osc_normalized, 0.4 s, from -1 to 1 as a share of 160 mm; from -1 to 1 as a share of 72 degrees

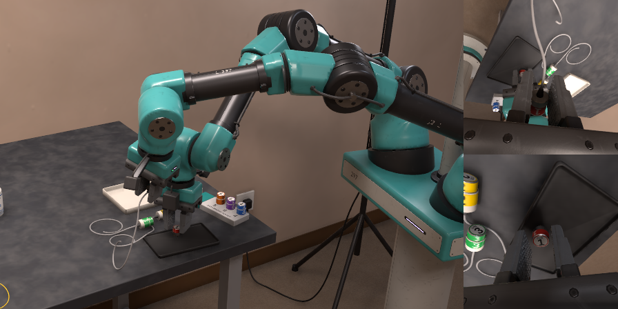R 734 24 36, 1 0 -100, -72 69 -1, 27. L 826 105 173, 3 -27 -96, 61 -76 24, 21. Camera 1223 1405 875, -37 -83 -41, -92 38 5

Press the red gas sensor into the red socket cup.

[-0.001, 0.001, -0.015, 0.004, -0.001, 0.001, 1.00, 0.000, 0.000, 0.000, 0.000, 0.000, 0.000, 1.00]
